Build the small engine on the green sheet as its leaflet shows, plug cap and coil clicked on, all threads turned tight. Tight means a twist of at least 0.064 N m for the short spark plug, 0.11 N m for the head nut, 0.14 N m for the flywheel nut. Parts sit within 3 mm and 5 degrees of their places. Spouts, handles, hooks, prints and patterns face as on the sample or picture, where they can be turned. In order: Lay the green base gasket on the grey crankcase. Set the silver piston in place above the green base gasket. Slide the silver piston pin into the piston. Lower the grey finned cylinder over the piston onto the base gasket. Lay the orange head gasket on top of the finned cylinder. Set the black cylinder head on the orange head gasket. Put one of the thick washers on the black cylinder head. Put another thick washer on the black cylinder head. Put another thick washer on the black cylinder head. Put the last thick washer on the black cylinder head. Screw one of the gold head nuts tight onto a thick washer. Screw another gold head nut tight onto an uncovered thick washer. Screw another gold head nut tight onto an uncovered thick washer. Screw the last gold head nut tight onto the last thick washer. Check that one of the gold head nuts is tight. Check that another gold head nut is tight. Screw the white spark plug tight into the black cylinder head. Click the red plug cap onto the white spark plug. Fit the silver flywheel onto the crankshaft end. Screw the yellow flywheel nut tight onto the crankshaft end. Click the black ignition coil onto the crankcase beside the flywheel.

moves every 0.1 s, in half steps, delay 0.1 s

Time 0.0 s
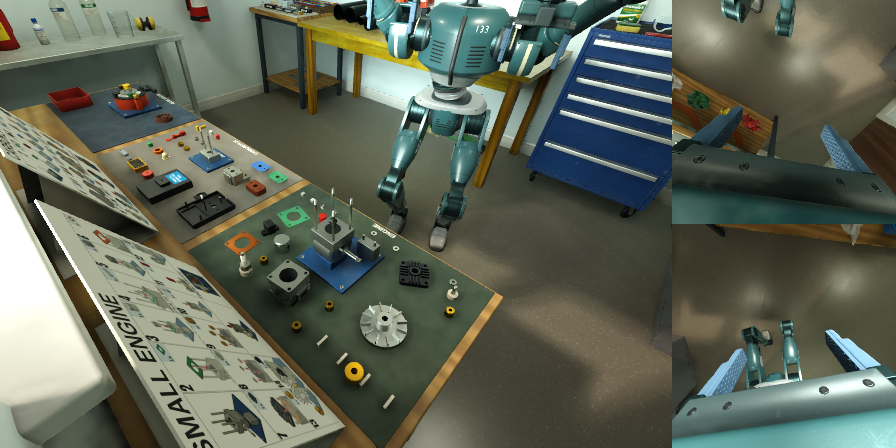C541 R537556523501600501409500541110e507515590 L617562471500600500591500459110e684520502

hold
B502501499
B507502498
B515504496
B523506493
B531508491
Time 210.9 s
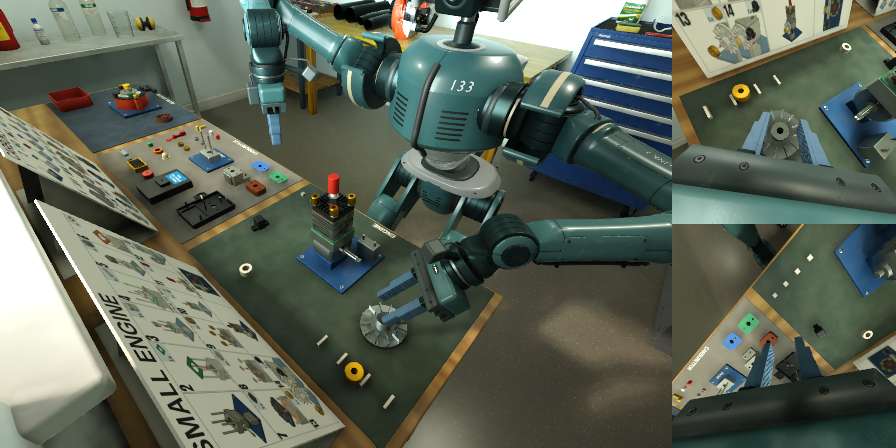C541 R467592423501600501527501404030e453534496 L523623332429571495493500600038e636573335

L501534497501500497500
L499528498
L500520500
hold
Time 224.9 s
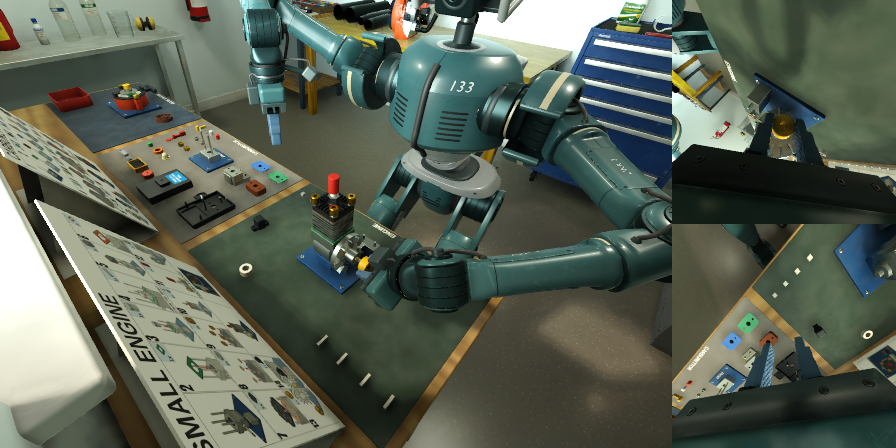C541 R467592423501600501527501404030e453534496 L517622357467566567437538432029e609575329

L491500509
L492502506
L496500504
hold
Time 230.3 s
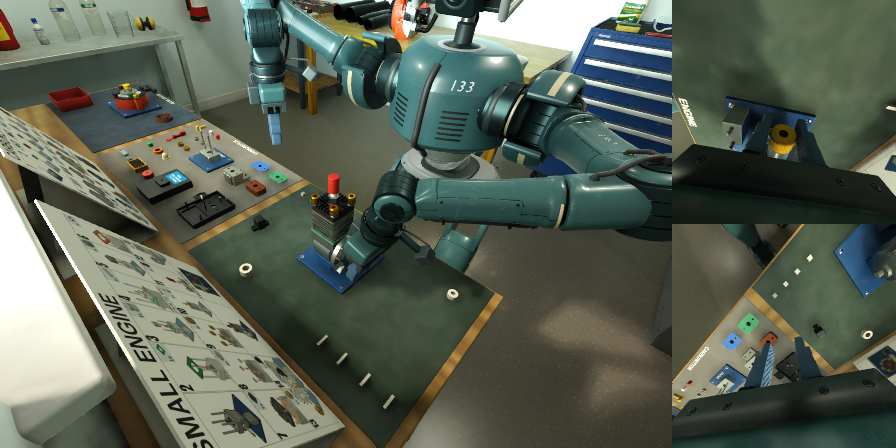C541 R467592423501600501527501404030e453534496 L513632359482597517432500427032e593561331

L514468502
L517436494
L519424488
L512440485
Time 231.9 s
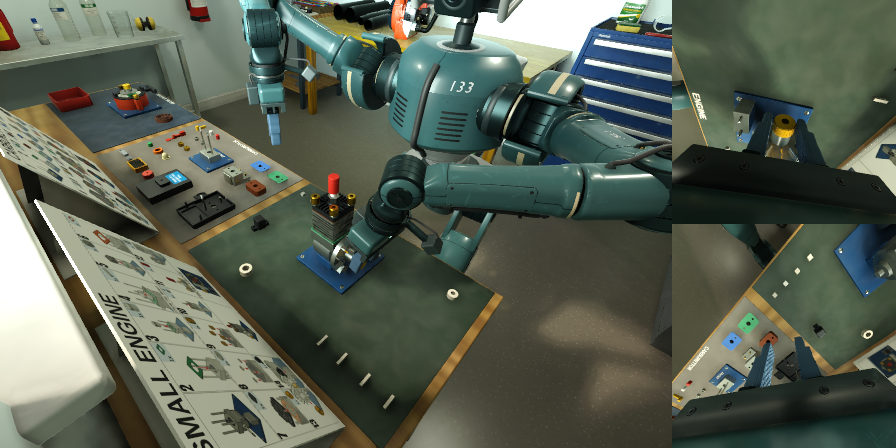C541 R467592423501600501527501404030e453534496 L515620357482597517432500427032e598556331

L484568508
L484576513
L489554514
L501518511
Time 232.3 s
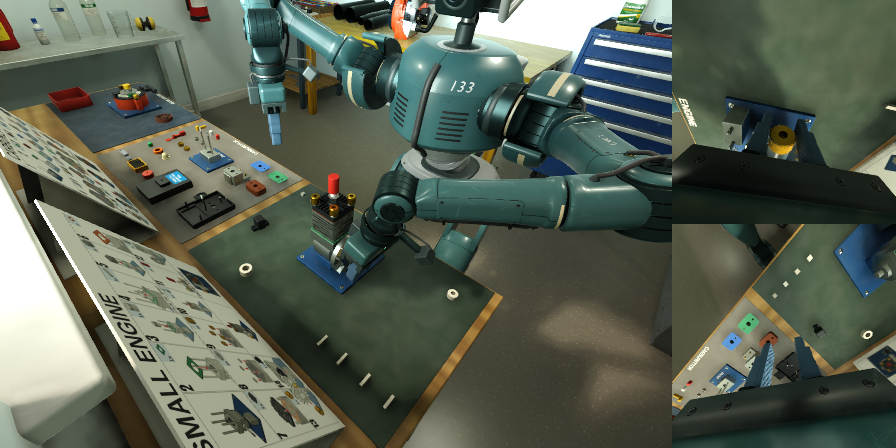C541 R467592423501600501527501404030e453534496 L513632359482597517432500427032e593561331

L513468503
L517436494e523466502
L515428490
L506452490
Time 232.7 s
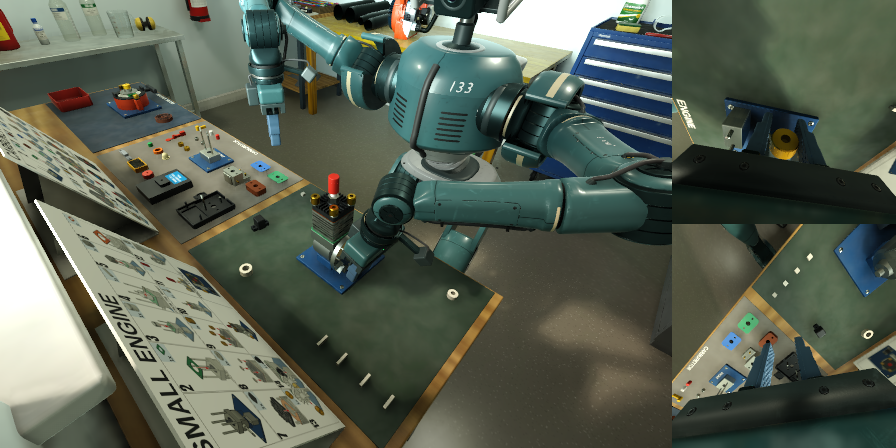C541 R466592423501600501527501404030e453534496 L515626358482597517432501427032e597557331

L499498498
L493528504
L494530505
hold
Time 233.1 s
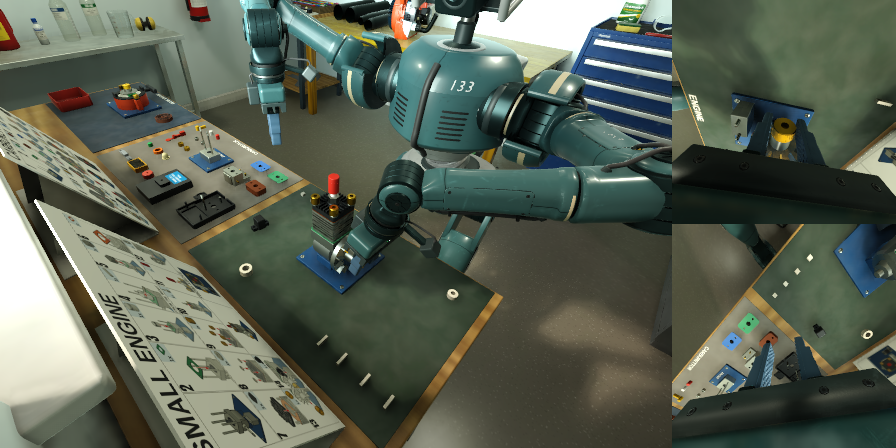C541 R467592423501600501527501404030e453534496 L515625358482597517432500427032e596557331

L500502500
hold
hold
hold
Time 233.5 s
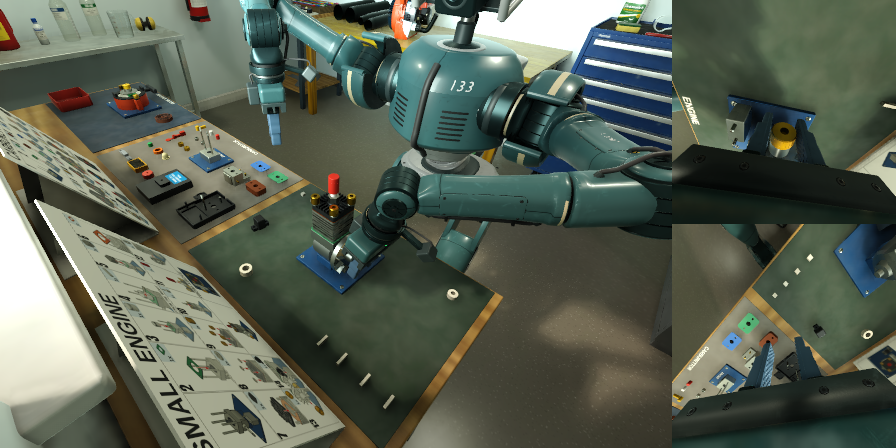C541 R467592423501600501527501404030e453534496 L514627358482597517432500427032e596558331

L501498502500500500468
L500496500
L497496499496500506500
L497498499488500513500
L496498496474500524500
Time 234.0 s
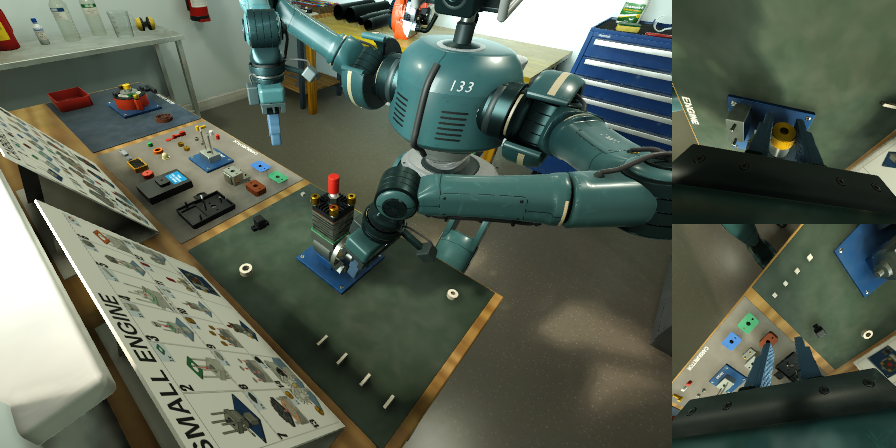C541 R467592423501600501527501404030e453534496 L514626358480597516432498427029e597558331

L495498494463500534500
L495494494467500532500
L496494497474502524500
L496498502480504519500e515528495
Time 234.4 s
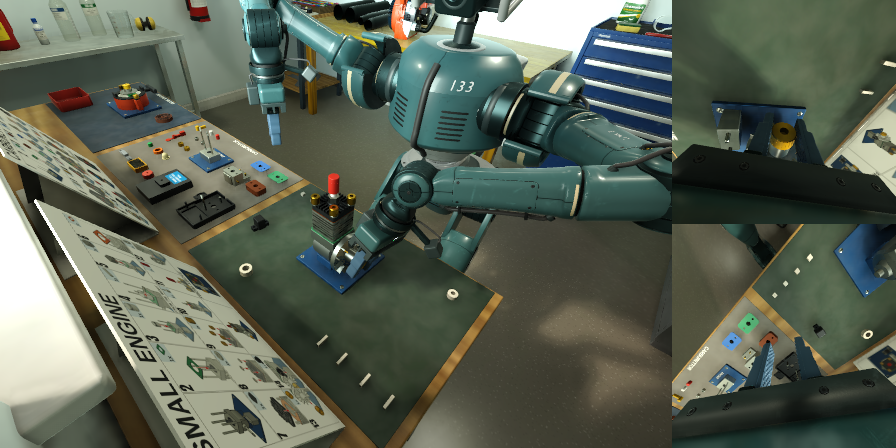C541 R467592423501600501527501404030e453534496 L513626357462592496435470430029e601556331

L498498501481502516500e523576488
L497498499487502513500e521594489
L499500498490500512500e517570498
L499500498491500509500
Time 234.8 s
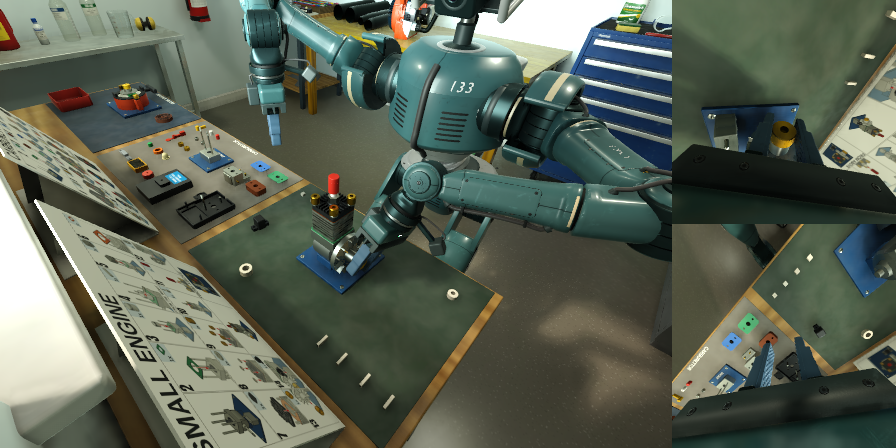C541 R467592423501600501527501404030e453534496 L513625357453588488438458434028e605570329

hold
hold
hold
L500502500497500504510
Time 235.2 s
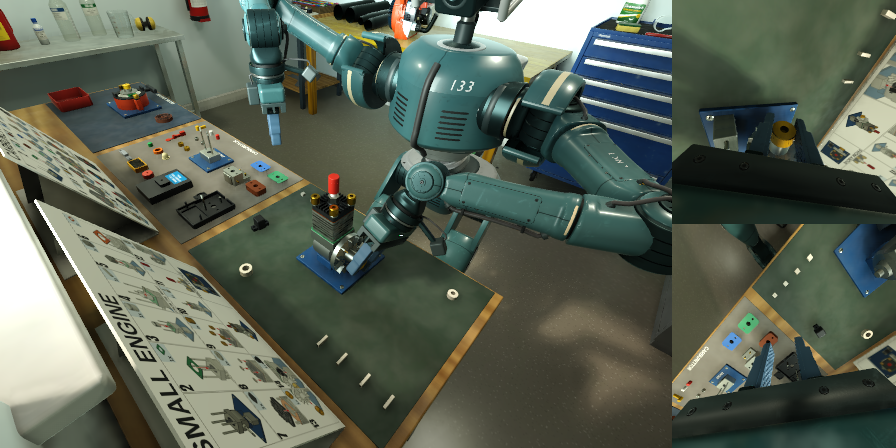C541 R467592423501600501527501404030e453534496 L513625357452586486439455435028e605571329

hold
hold
L499498498498500501500
hold
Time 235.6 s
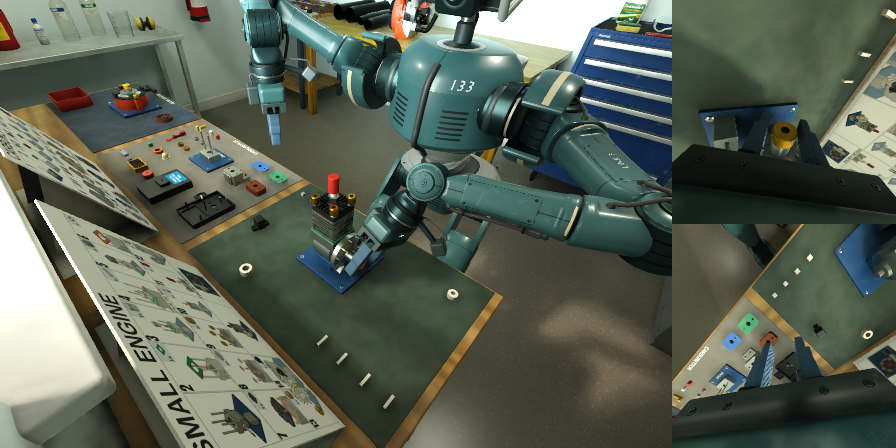C541 R467592423501600501527501404030e453534496 L513626357450586485440454435038e605571329

hold
hold
R496508488500494500505 L508488503
R491518478503482501500 L518470504
R487526466506456504500 L537444506498504496500
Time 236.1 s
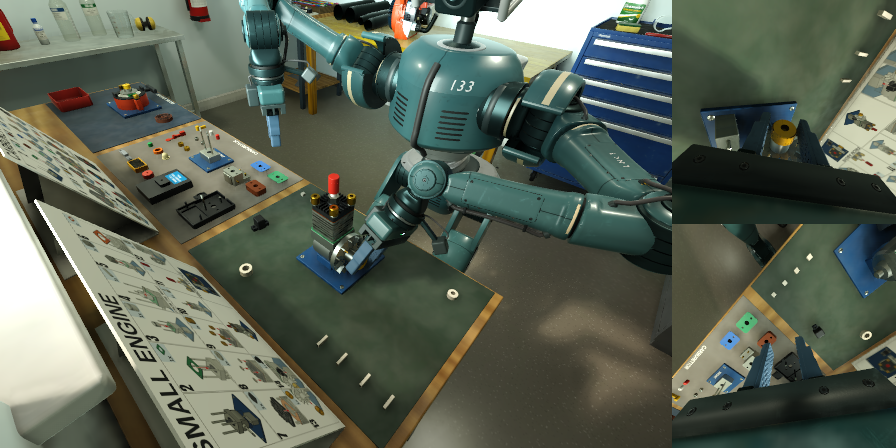C541 R466594421501600502532501405035e453534494 L514623357450585485440453435038e607570329

R485530461510430506500 L553424507496510493500
R483534457514412506500 L566422498491528478500
R483536457518404504500e497506428 L574428487486548463500
R483538457519402502500e500508428 L579436474486562455500
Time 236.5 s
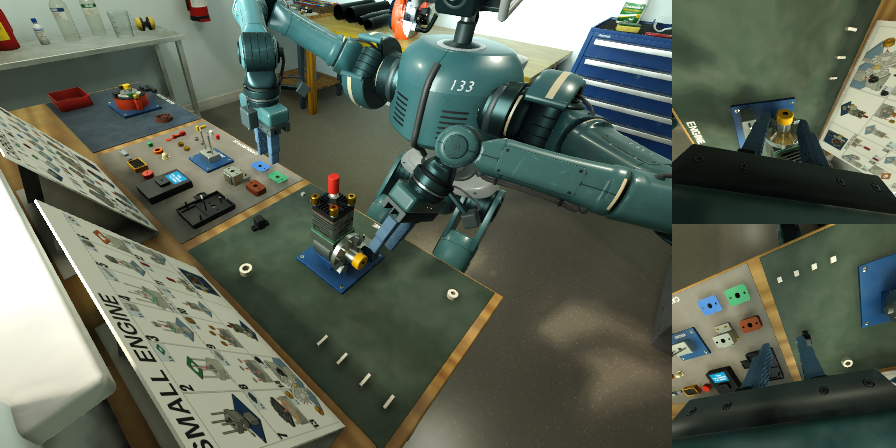C541 R462601413494599510579511439035e451535480 L527607357461591487423460451038e616561330

R482540460521402501500e501514430 L584440466490570454500
R483540462523402497500e501520432 L586446457494572454500
R484542463526402494500e504522433 L586452452498572456500
R485544465528406493500 L577462452503562462500
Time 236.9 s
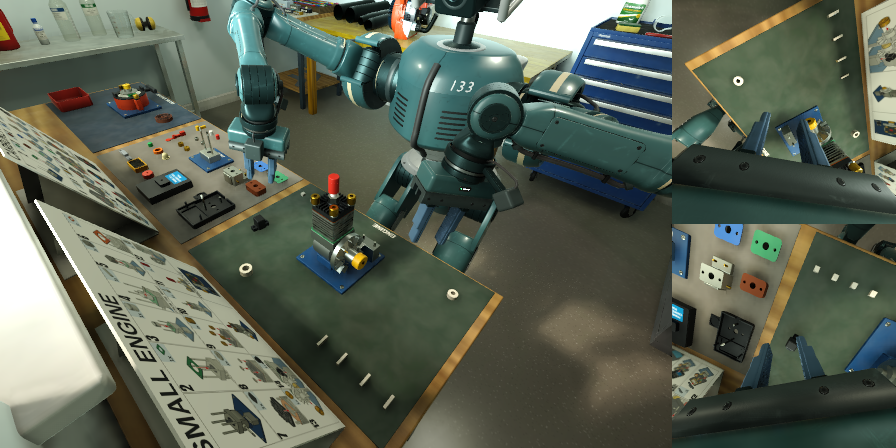C541 R459608406487597518599513497035e451538469 L542597350483598495402483492038e621557332

R486546469527410491500 L565470456505550470500
R490546476522424491500 L545482466504530482500
R491544482519440493500 L529488477501512493500
R495536489512464496500 L512494489
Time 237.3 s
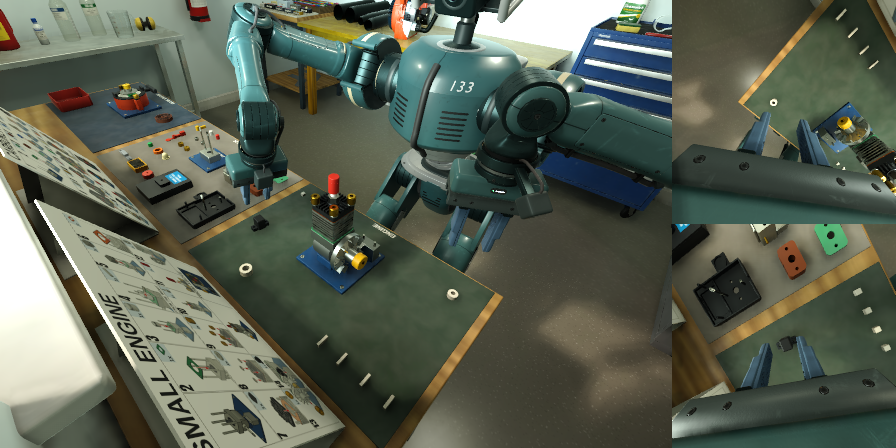C541 R456617400480595526583502555035e452544457 L554592342500600501402500521038e625556333

R497530495505484497500 L504498496
R499516498
hold
hold
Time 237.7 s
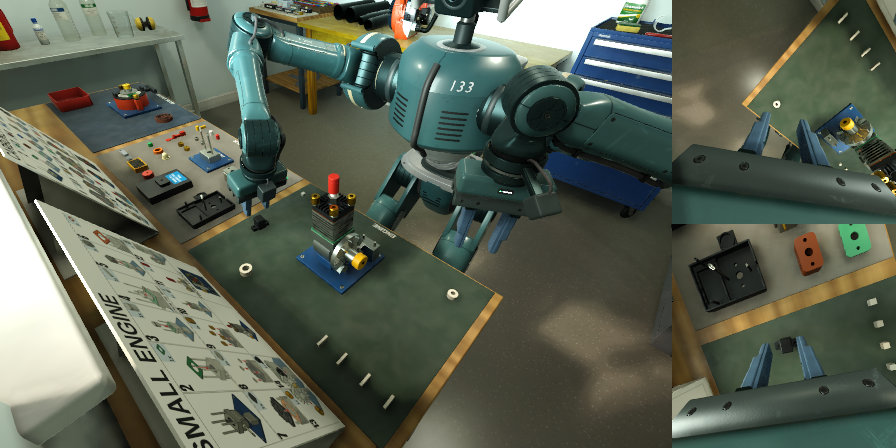C541 R456622399479594527576498564035e453547453 L555591341500600500402500521038e627556333

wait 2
R500512500
R501524502500498500500
R501536502
R500536500
